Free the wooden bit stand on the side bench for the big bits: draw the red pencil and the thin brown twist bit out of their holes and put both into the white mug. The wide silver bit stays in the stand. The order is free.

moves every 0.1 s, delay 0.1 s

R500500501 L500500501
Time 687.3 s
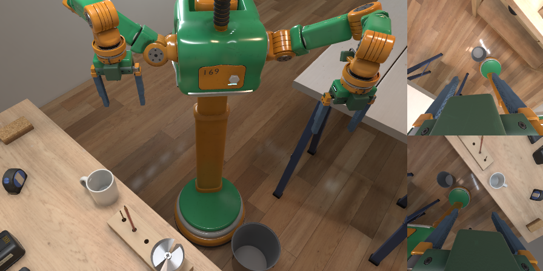C550 R451636390500600501400500493080e427589433 L582641370499600501400499494080e599593416

R499503499499500500500
R498508495498500500494
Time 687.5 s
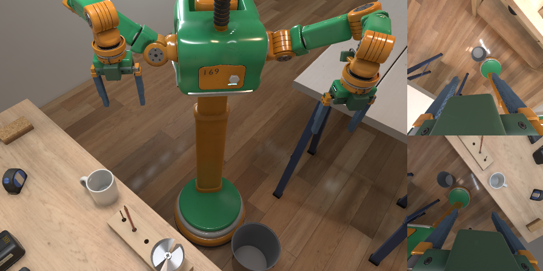C550 R451637390500600500400500493080e427589432 L582641370499600501400500494080e599593416

R497516488495499499500
R495524480492498499488
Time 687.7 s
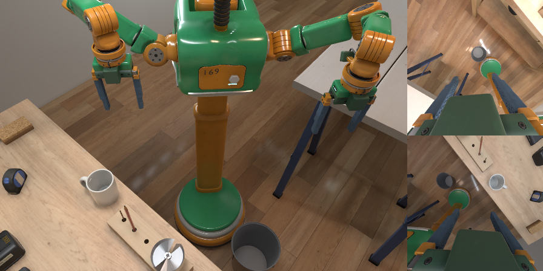C550 R450639388500600499400500493074e426590432 L582641370499600501400499494080e599593416

R492531473488498499500
R491536468484498499488
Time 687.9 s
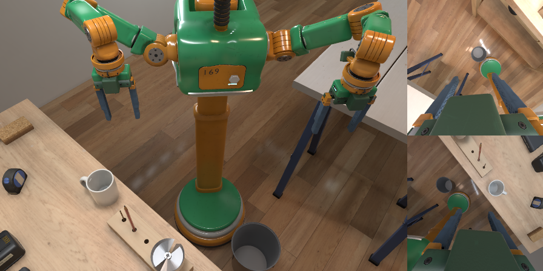C550 R449647381502599490400501491062e422596431 L582641370499600501400499494080e599593416

R491538466482498498500
R492537467481497498488e486537501
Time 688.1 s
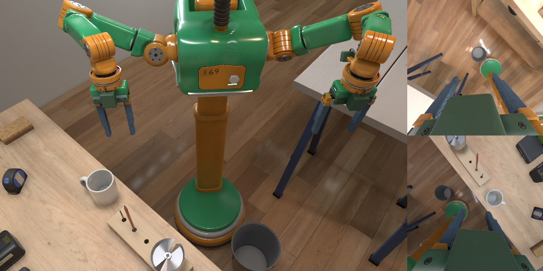C550 R447656373504597477401501490050e418604430 L582641370499600501400499494080e599593416

R493536466481497499500e492524505
R494537466481497499494
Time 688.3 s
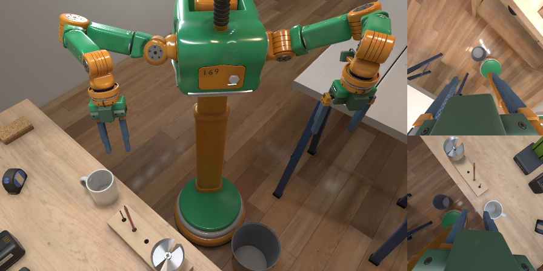C550 R445664366506593464401501487038e416610431 L582641370499600501400499494080e599594416

R495536468483497499500
R496534471485498499500
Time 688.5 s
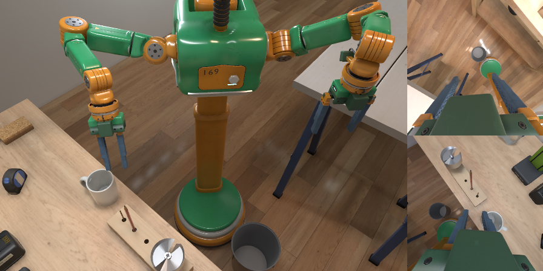C550 R444672358508588453401501485032e415612431 L582641370499600501400499494080e599594416

R498531475489499499500
R499525481493499500500
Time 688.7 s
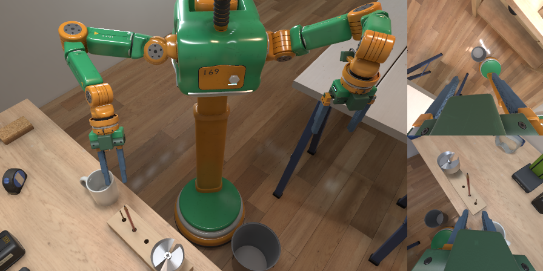C550 R443678353509584447401501484032e415614430 L582641370499600501400499494080e599594416

R499518487
R500512492
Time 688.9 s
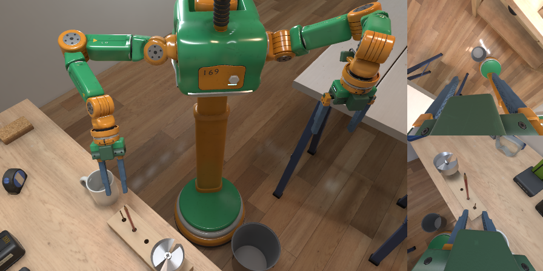C550 R443684349510582444401501483032e414621426 L582641370500600501400500494080e599594416

R501506496
R500502500
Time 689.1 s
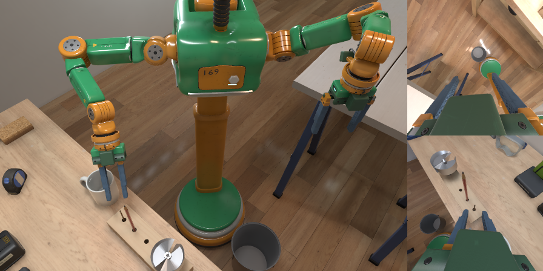C550 R443685347510582444401500483032e414623425 L582641370500600501400500494080e599594416

R500500501499500500500
hold
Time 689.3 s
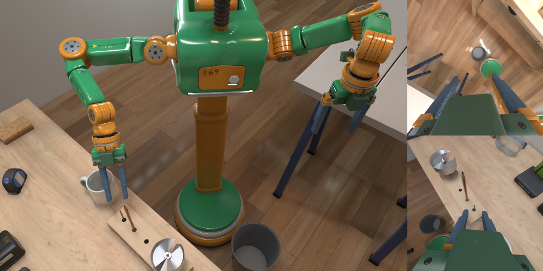C550 R443685347510582444401500484032e414623425 L582641370500600501400500494080e599594416

hold
hold
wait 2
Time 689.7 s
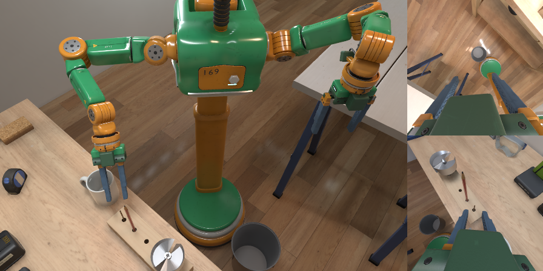C550 R443685347510582443401500483032e414623425 L582641370500600501400500494080e599594416

R501499502
hold
hold
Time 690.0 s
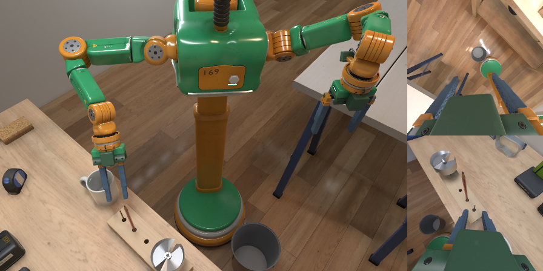C550 R444685348510582443401500483032e414623425 L582641370500600501400500494080e599594416

R500501501
R501504498
R502508494500500500497
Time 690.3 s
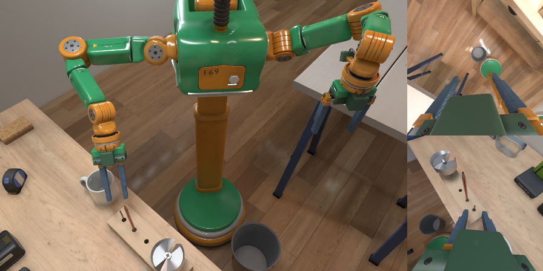C550 R443685347510582443401500483032e414623425 L582641370500600501400500494080e599594416

R503515489
R504520485500500500494
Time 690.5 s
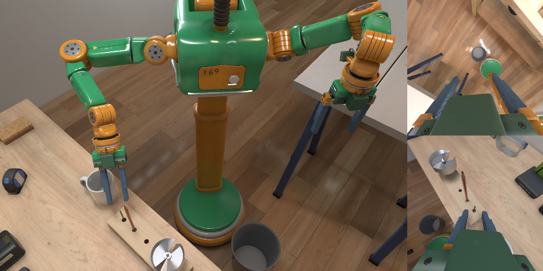C550 R444687346510582444401500483030e415626424 L582641370500600501400500494080e599594416

R504520486
R502517489
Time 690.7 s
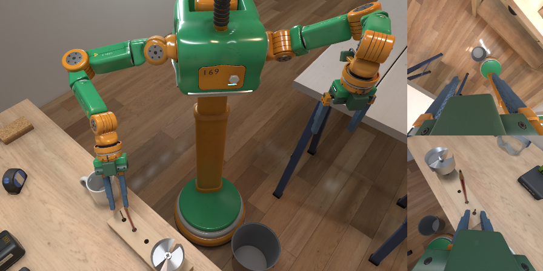C550 R445693342510582444401501483024e416635419 L582641370500600501400500494080e599594416

R501512493
R501507496
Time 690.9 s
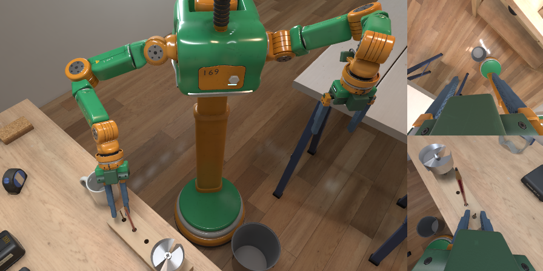C550 R445696340510582444401501483024e417636419 L582641370500600501400500494080e599594416

hold
R501500500499500501497
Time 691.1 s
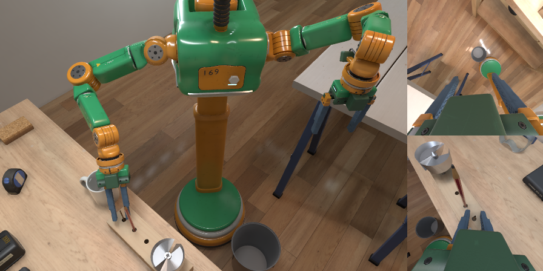C550 R445698338510582444401501483024e418639418 L582641370500600501400500494080e599594416

hold
R500500501500500500479
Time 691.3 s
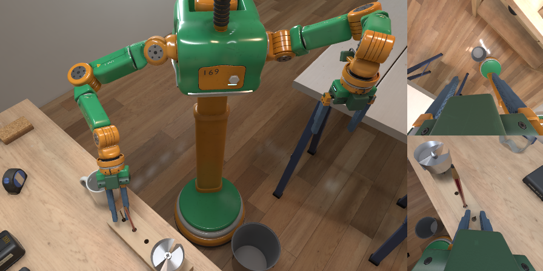C550 R445698338510582443401500483021e418639418 L582641370500600501400500494080e599594416

hold
hold
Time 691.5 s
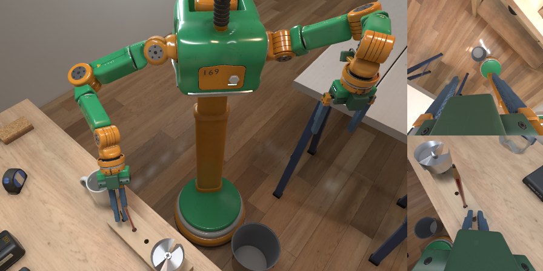C550 R445698338510582444401500483003e418639417 L582641370500600501400500494080e599594416

hold
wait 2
R501494501
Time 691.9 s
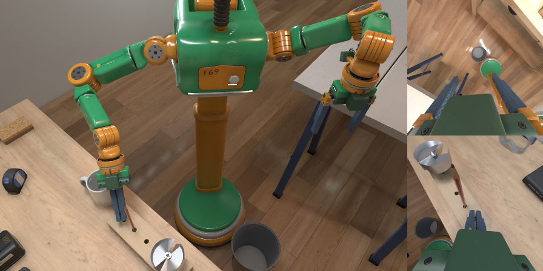C550 R445698338510582443401500483003e418639417 L582641370500600501400500494080e599594416

R501487501
R500479501
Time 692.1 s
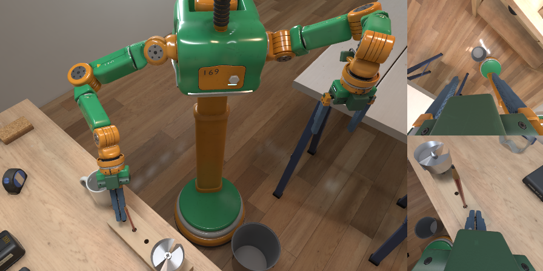C550 R446696338510582443401500483003e417638418 L582641370500600501400500494080e599594416

R500472502500501500500
R498463503502504500500
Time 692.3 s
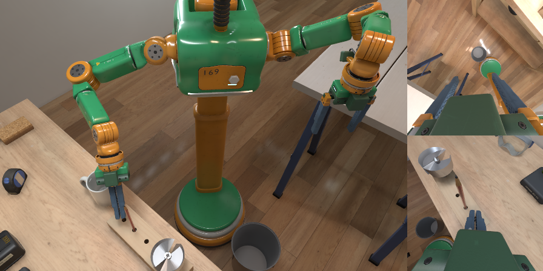C550 R445691338509582443401500483003e417635418 L582641370500600501400500494080e599594416

R496458505504508499500
R491460511505512499500
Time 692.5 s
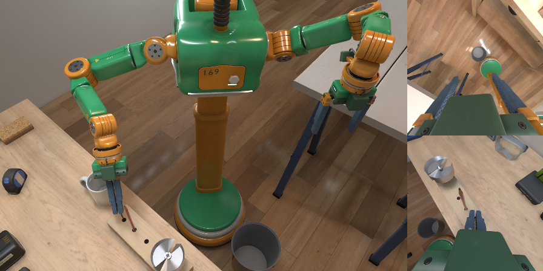C550 R445682339507583445401500487003e417633417 L582641370500600501400500494080e599594416

R485467517506515499500
R479478523507516500500
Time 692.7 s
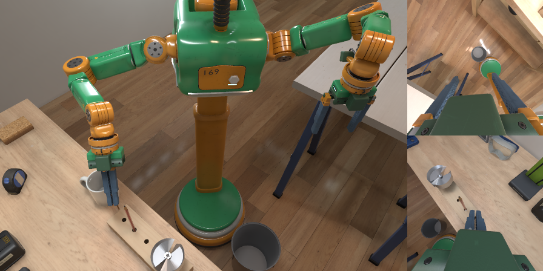C550 R443676341504585447400501494003e416632417 L582641370500600501400500494080e599594416

R475487528507516500500
R473495530507515499500
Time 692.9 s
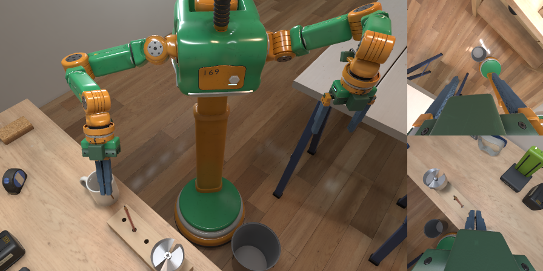C550 R439671345498587451400501506003e416629419 L582641370500600501400500494080e599594416

R473501530507514499500
R476505527506512500500
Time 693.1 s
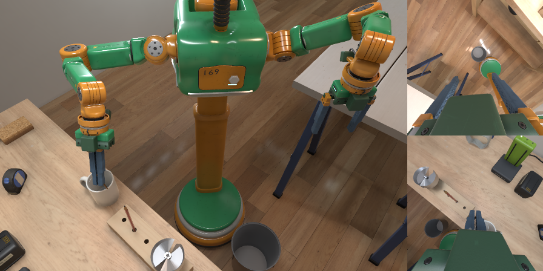C550 R432669353493590457402502520003e414621426 L582641370499600501400500494080e599594416

R482507521504509500500
R490508514503506500500
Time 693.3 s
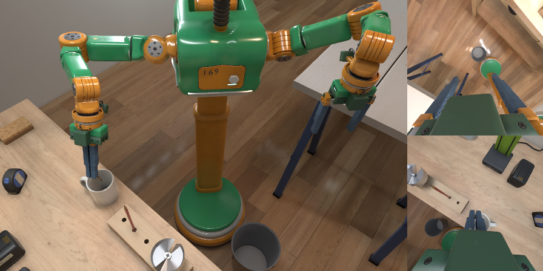C550 R428670357490591460404501526003e414618428 L582641370500600501400500494080e599594416

R495507507
R498504503
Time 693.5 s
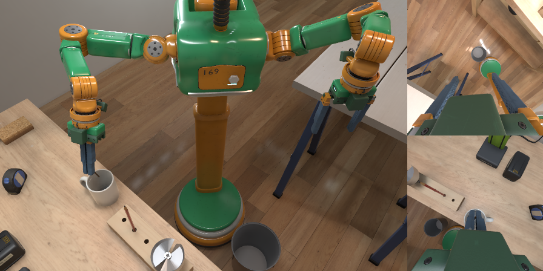C550 R425672360488592463405500531003e415615431 L582641370500600501400500494080e599594416

R500501502
hold
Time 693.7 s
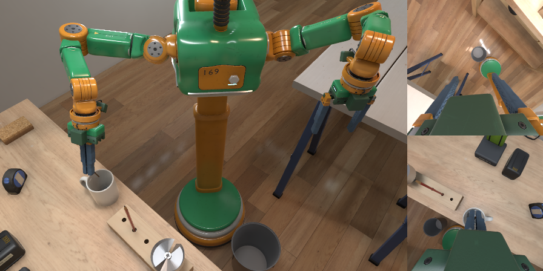C550 R425673360488592463405500531003e415615431 L582641370500600501400500494080e599594416

hold
R501505502501500500500
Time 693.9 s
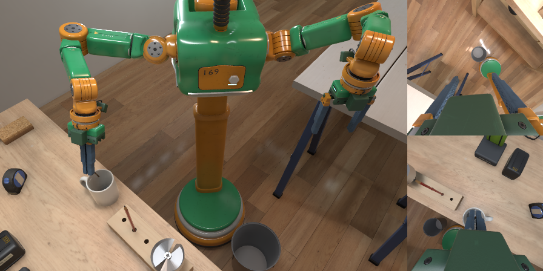C550 R425673360488592463405500531003e415615431 L582641370500600501400500494080e599594416

R501512502
R501522504503500499500
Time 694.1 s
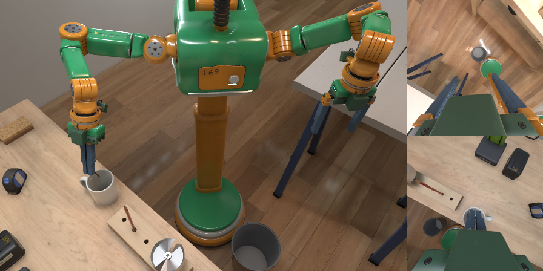C550 R425674361488592464405500531003e415615430 L582641370500600501400500494080e599594416

R501530505505500498500
R501536506506500498500
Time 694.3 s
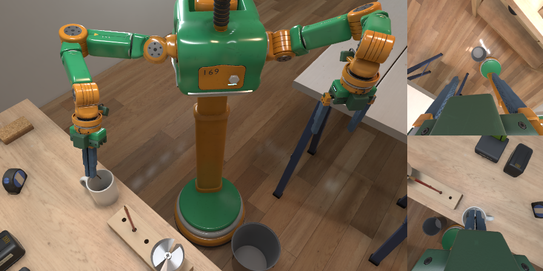C550 R425680361489594467405500531003e414618429 L582641370499600501400500494080e599594416

R501537506506500498500
R501532506505501499500
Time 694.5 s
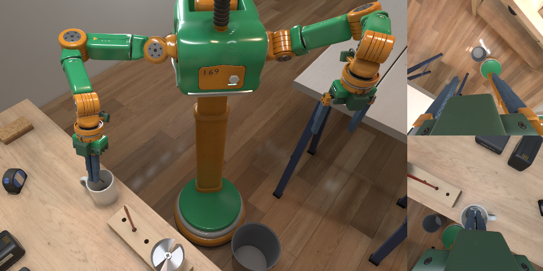C550 R425686362490595470405500531003e414619427 L582641370499600501400500494080e599594416

R501525505504501499500
R501517503
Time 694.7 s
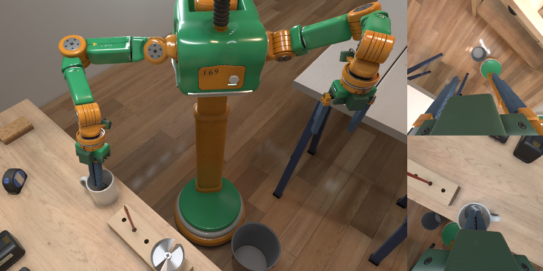C550 R425694363491596474405500532003e414623425 L582641370500600501400500494080e599594416

R501509502
R501504502
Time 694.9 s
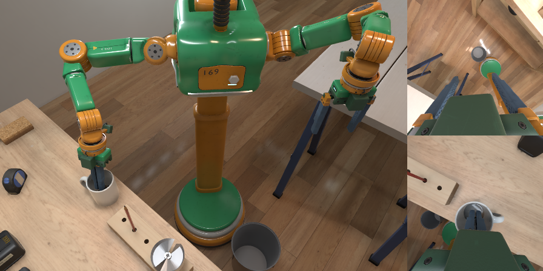C550 R425699363492597476405500532003e414625424 L582641370500600501400500494080e599594416

hold
hold
